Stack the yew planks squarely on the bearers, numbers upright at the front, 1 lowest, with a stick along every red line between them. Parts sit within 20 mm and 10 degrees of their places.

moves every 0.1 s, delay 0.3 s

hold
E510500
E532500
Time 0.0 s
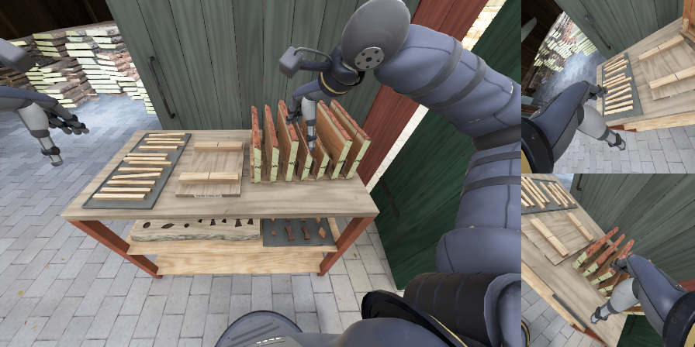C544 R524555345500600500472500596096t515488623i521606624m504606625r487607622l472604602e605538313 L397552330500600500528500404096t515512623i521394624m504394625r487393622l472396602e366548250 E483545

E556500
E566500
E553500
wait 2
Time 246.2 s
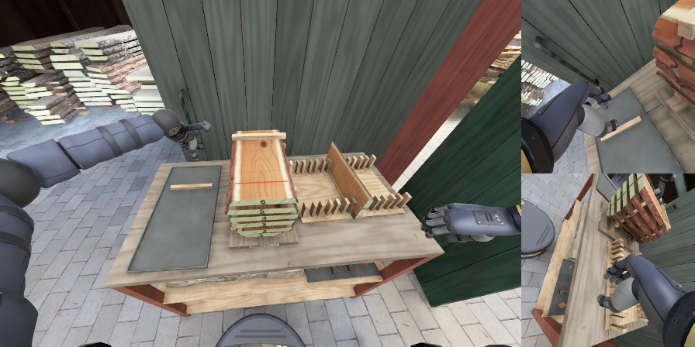C544 R622611305511598519405504532034t515522624i521571625m504571625r488572622l472574609e634561213 L433612389500600499505499400027t515475624i524432625m506432625r490460566l478461559e388555299 E500545

L471544500
L473545500501500500500
L476544501e502516498
L481538501e505513502
L487529501
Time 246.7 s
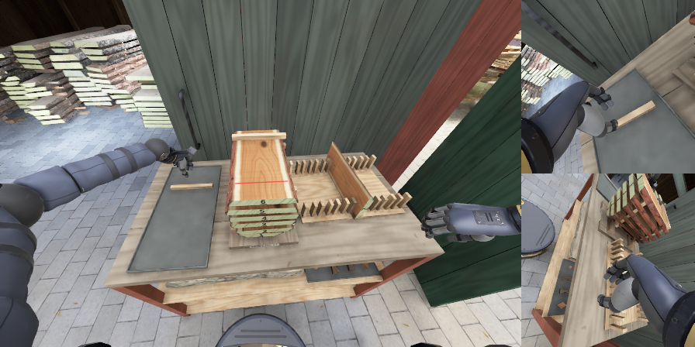C544 R622611305511598519405504532034t515522624i521571625m504571625r488572622l472574609e634561213 L417636389501600499505499400027t515475624i524432625m506432625r490460566l478461559e385566294 E500545

L495516499
L499504500
hold
hold
hold
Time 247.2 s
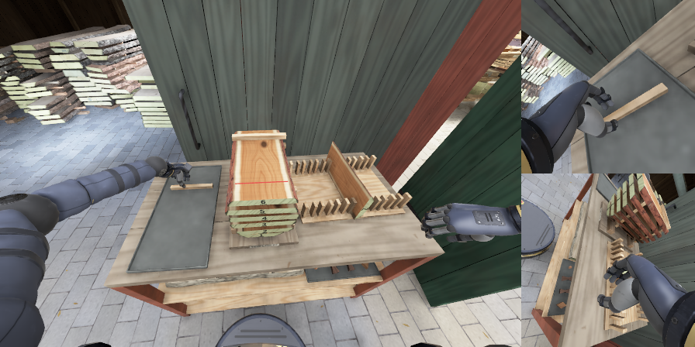C544 R622611305511598519405504532034t515522624i521571625m504571625r488572622l472574609e634561213 L411649389501600500505500400027t515475624i524432625m506432625r490460566l478461559e387571295 E500545

hold
L500500500
L501500500
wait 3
L500507500
L500515500
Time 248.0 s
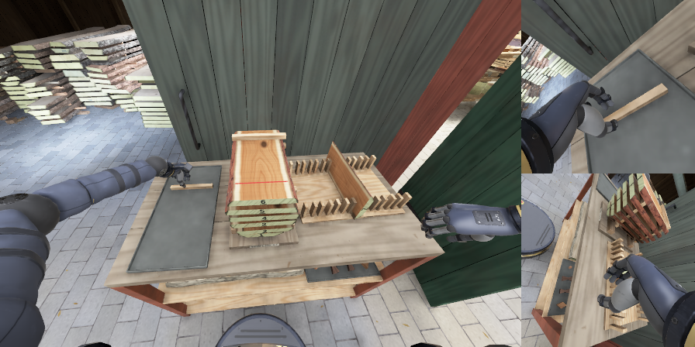C544 R622611305511598519405504532034t515522624i521571625m504571625r488572622l472574609e634561213 L411649390501600500505500400027t515475624i524432625m506432625r490460566l478461559e387571295 E500545

L500518500
L500515500
L500509500
hold
hold
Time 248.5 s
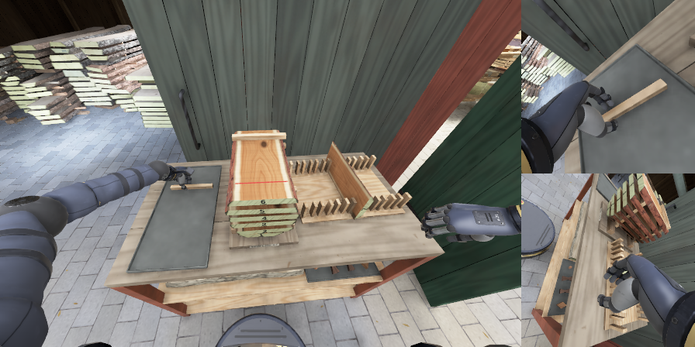C544 R622611305511598519405504532034t515522624i521571625m504571625r488572622l472574609e634561213 L411656390501600500505500400027t515475624i524432625m506432625r490460566l478461559e389574296 E500545

hold
R511499508 L500499500t500495500i500505500m500505500
R522498516
R531498523 L500499500t500495500i500505500m500505500
R536498527 Lt500495500i500505500m500506500
R538497528 Lt500495500i500505500m500505500
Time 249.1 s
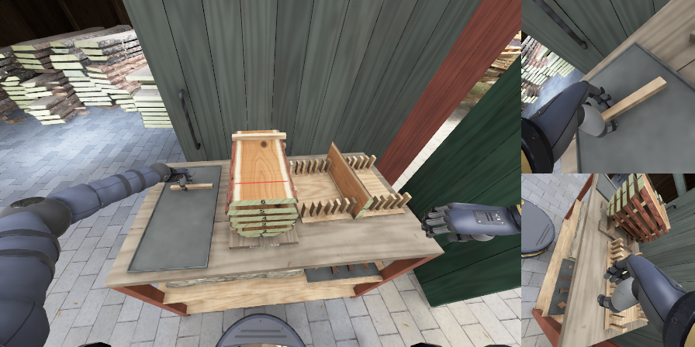C544 R625611307511598519405504532034t515522624i521571625m504571625r488572622l472574609e635560217 L411656390501600500505500400023t515473624i524434625m506434626r490460566l478461559e390575296 E500545

R538497527 Lt501500500i500505500m500506500
R538497527 Lt501495498i499502499m500502498
R537497527 Lt501488496i499504498m499504497r500499498l501500498
R531497523 Lt502480493i499506497m499506496r500500497
R523498516 L500499500i499507497l501499497
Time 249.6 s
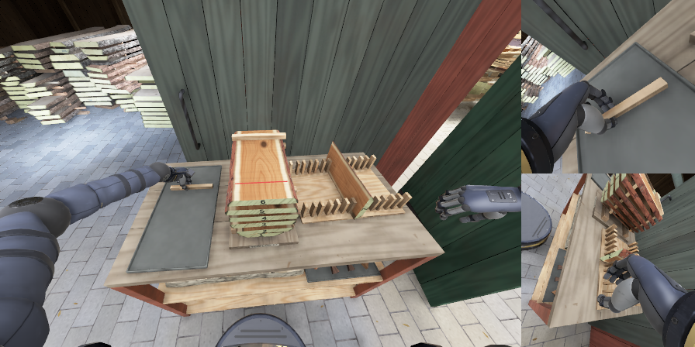C544 R645610321510598519405504532034t515522624i521571625m504571625r488572622l472574609e638553237 L411656390501600500505500400015t515470625i524440626m507440626r490460566l478461559e389574296 E500545

R513499508 L500489500t502483495m500508497r500500497
L500478499t501484495i498508497r500500497l501500498
L501469497500501500500l500500498
L505463494500502499500r500500497l500500498e487479494
L507456491500503499500
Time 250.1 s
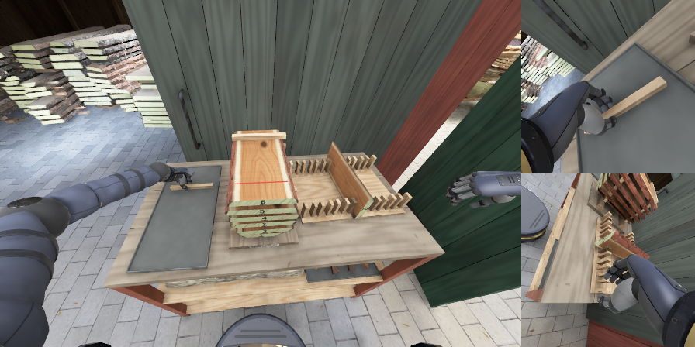C544 R657609330510598519405504532034t515522624i521571625m504571625r488572622l472574609e636550251 L411653389501600500505500400013t515467624i524439625m506439625r490460562l479460556e388572295 E500545

L509451489500504499500r500499497l500499498
L511449487500504499500
L513449486500504499500
L515450485499504499500r500499498l500499498
L518451484499504499500
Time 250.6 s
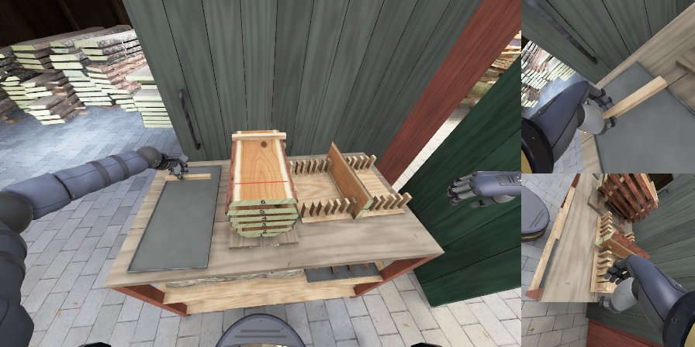C544 R657609330511598519405504532034t515522624i521571625m504571625r488572622l472574609e637550251 L414631385502600500500500400013t515467624i523439625m507439625r490459558l479459553e380561289 E500545

L521453483500504499500e494480494
L523455482500504499500i499508498r499498499
L527458481499504499500
L531461481499504500500
L535465480500504500500
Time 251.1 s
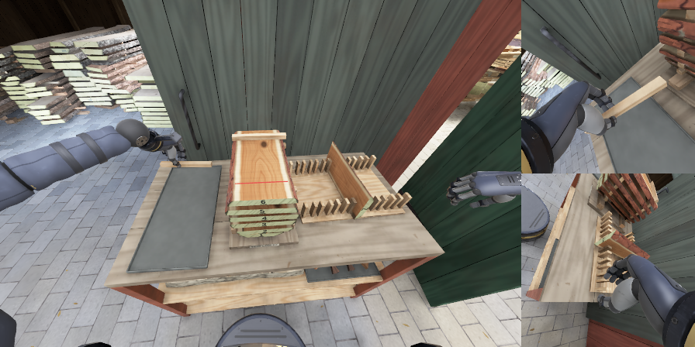C544 R657609330511598519405504532034t515522624i521571625m504571625r488572622l472574609e637550251 L424604376503600501493501400013t515467624i523439625m507439625r490458556l478458551e375551285 E500545

L539469479500505500500
L543474479499505500500
L545478480499504499500e513487515
L546483480500503499500e515486516
L548486480500504500500e519487519
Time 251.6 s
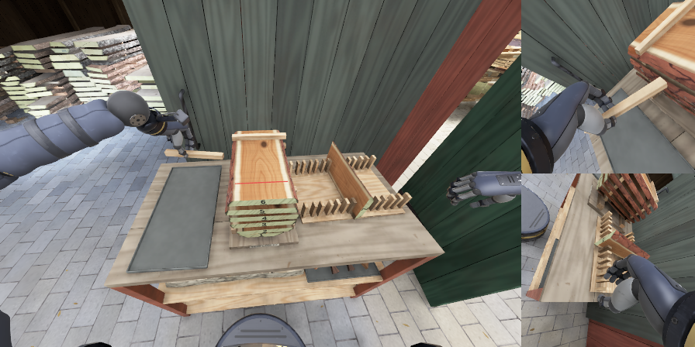C544 R657609330511598519405504532034t515522624i521571625m504571625r488572622l472574609e637550251 L443585365503600500485501401013t515467624i523439625m507439625r490457556l478458551e378545288 E500545

L549490480500504500500e523488521
L550493480500503500500
L551496480500503500500
L551497481500504500500
L550499481500503500500
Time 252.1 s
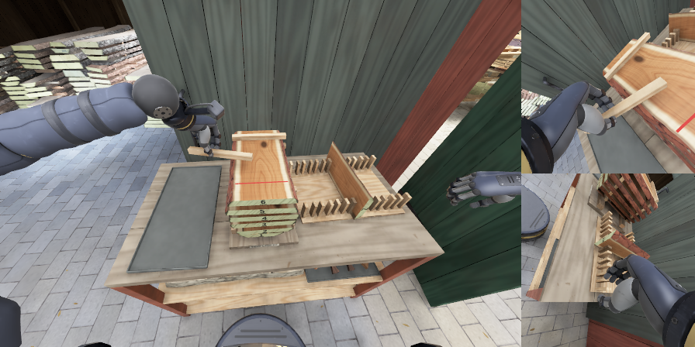C544 R657609330511598519405504532034t515522624i521571625m504571625r488572622l472574609e637550251 L469577354503600500478501402013t515467624i523439625m507439625r490457556l478458551e390538299 E500545

L550499482500503500500e540490521
L551499482500503500500e543488519
L551500481500503501500
L551500481500503501500
L551500482500503500500
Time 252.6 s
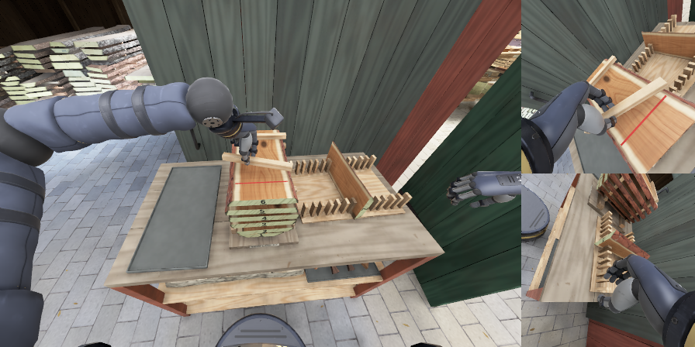C544 R657609330511598519405504532034t515522624i521571625m504571625r488572622l472574609e637550251 L497575344503600500472501404013t515467624i523439625m507439625r490457556l478458551e410533311 E500545

L550500481500503500500
L550500481e550493505
L550500481501502500500e551492501
L548500482501503500500
L540500485500502500500
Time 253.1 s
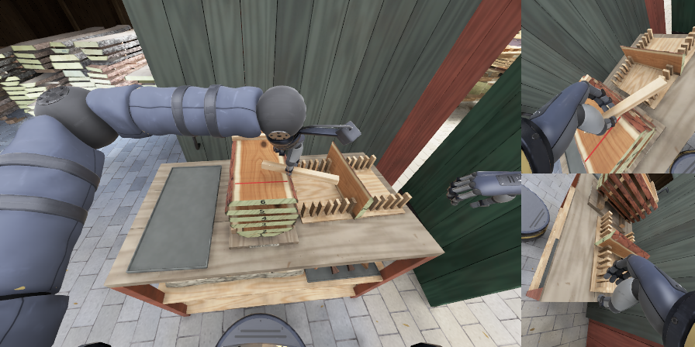C544 R657609330511598519405504532034t515522624i521571625m504571625r488572622l472574609e636550251 L525576333501600500467500406013t515467624i523439625m507439625r490457556l478458551e437530317 E500545

L530500489500501500500
L515500494500501500500
L504500498t500485495
hold
R499499500499500500500
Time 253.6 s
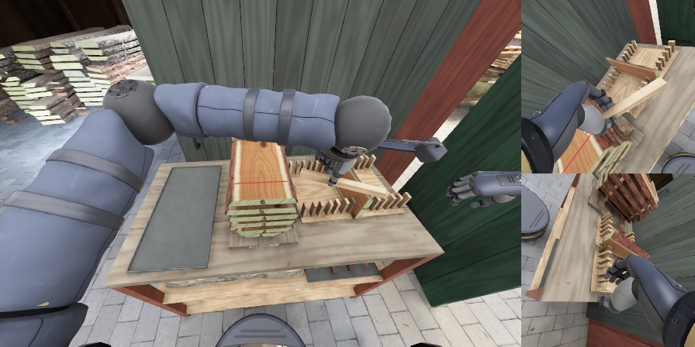C544 R657609330511598519405504532034t515522624i521571625m504571625r488572622l472574609e636550251 L546576325500600500464500407013t515467624i523439625m507439625r490457556l478458551e457529315 E500545

hold
hold
B500500501
B500500508
B500500522
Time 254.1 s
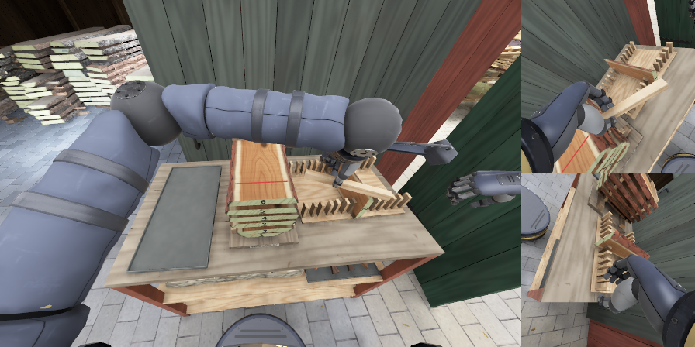C544 R657609330511598518405505532034t515522624i521571625m504571625r488572622l472574609e636550251 L547576325500600500464500407013t514467624i523439625m507439625r490457556l478458551e457529315 E500545

R498499501 L498500501 B500500539
L497500502 B500500553
R497499503 L496500502 B500500562
B500500568
B500500570
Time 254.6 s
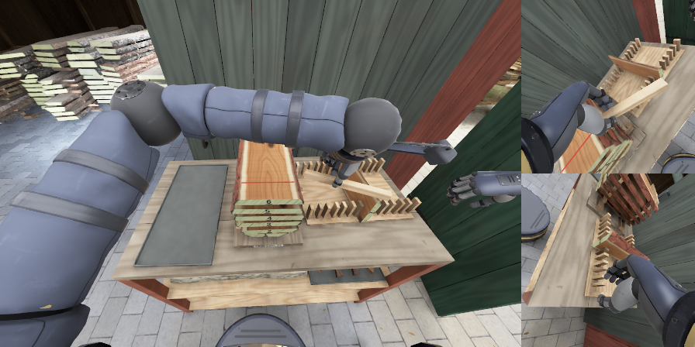C544 R657609330510598518405504532034t515522624i521571625m504571625r488572622l472574609e635550255 L546576325500600500464500407013t514467624i523439625m507439625r490457556l478458551e454529315 E500545

R499500499 B500500568
B500500561
B500500552
R501499499 B500500539
R502499498 B500500525
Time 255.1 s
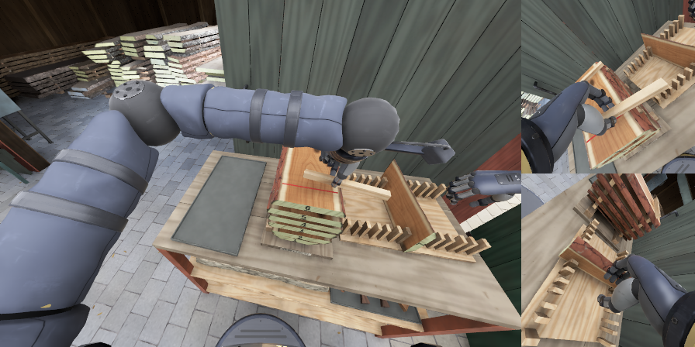C544 R657609331511598518405505532034t515522624i521571625m504571625r488572622l472574609e636550254 L546576325500600500464500407013t514467624i523439625m507439625r490457556l478458551e454530314 E500545

L502499498
R502500497
hold
hold
hold
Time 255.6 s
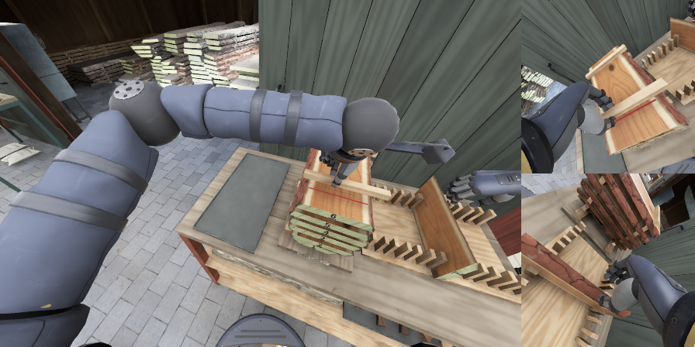C544 R657609330511598518405505532034t515522624i521571625m504571625r488572622l472574609e637550251 L546576325500600500464500407013t514467624i523439625m507439625r490457556l478458551e457529315 E500545

R499501500 L498501500
R500510500500501500500 L499510500
R501521499 L499519500
R501525499 L499521500
R500524500 L500518500
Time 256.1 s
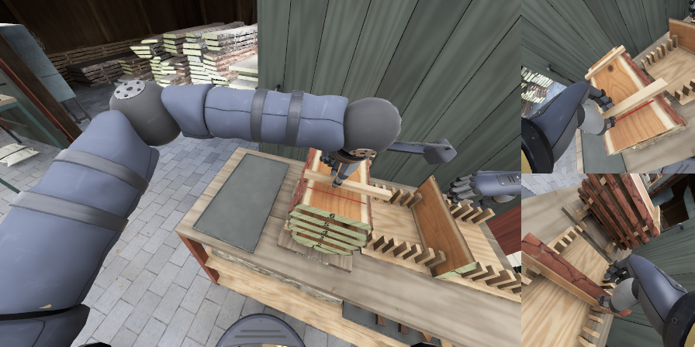C544 R657609330511598518405505532034t515522624i521571625m504571625r488572622l472574609e637550251 L546577325500600500464500407013t514467624i523439625m507439625r490457556l478458551e457530315 E500545

R500523500 L499511500
R500523500 L499503499t502485496i499508497m499509496
R499522500
R500520500
R500512499
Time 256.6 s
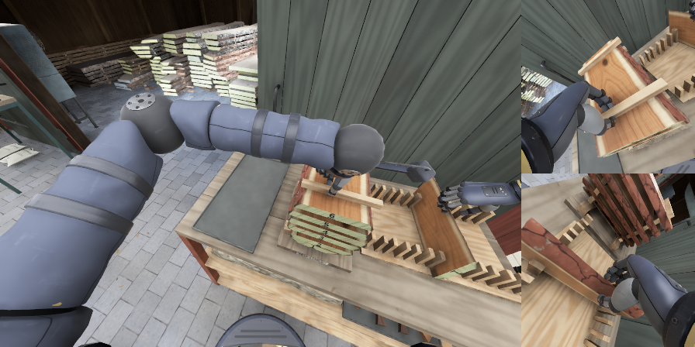C544 R658623330511598518406504533034t515522624i521571625m504571625r488572622l472574609e636553254 L546585325500600500464500407013t514467624i523439625m507439625r490457556l478458551e456534316 E500545

hold
hold
hold
hold
R500499500t500504500i500497500m500497500r500496500l500496500 L500499500t501488496i499505498m500506497
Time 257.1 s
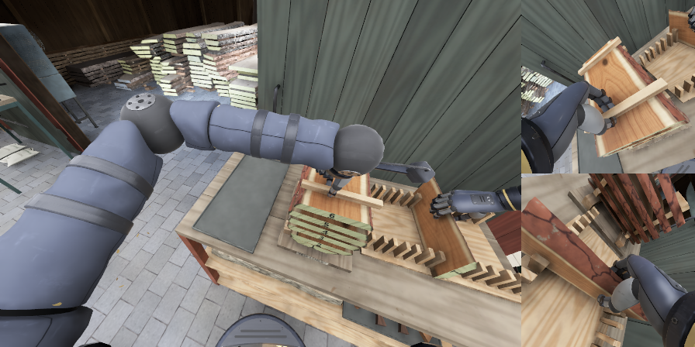C544 R657629330511598518406504533034t515522624i521571625m504571625r488572622l472574609e635554256 L546585325500600500464500407013t514468624i524440625m506440625r490457556l478458551e456534316 E500545

Rt500505500i500496500m500496500r500495500l500495500 Lt500496499i500502499m500502499
Rt500505500i500496500m500496500r500495500l500495500 L500498500t500501500i500499500m500499500
R499499500t500504500i500496500m500496500r500495500l500495500 L499495500t500502500i500498500m500498500
Rt500504500i500496500m500496500r500495500l500495500 L498485499t500503500i500497500m500497500
Rt500504500i500496500m500496500r500495500l500495500 L496474497t500504500i500496500m500496500e496482496
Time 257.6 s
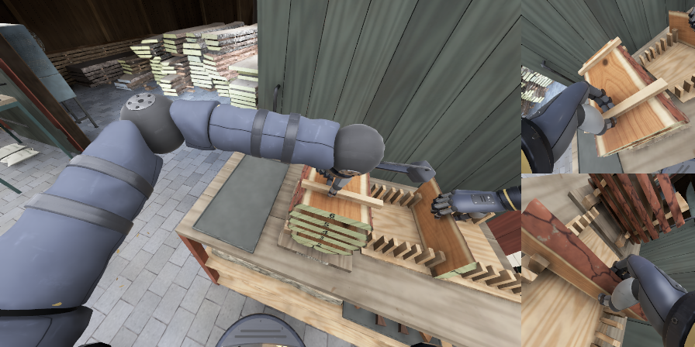C544 R658629330511598518406504533027t515526624i521568625m504568625r488568622l472569609e635554256 L546585325500600500464500407015t514469625i524439625m506439625r490457556l478458551e457534316 E500545

Rt500501500i500501500m500495500r500499500l500495500 L487466490t501511500i500488500m500488500r500502504l500502504e487466492
Rt501519494i500491497m500496498r500497499l500498500 L476463482t501518500i500481500m500481500l500501503e478464491
Rt504537483i499481493m500491496r500494498 L468465477t501523500i500476500m500476500r500502507l501502506
Rt507549470i499472488m500486493r500492497l500497499 L463468474r500500504
Rt507547471i499473488l501496499 L461470473r500500503l500500503
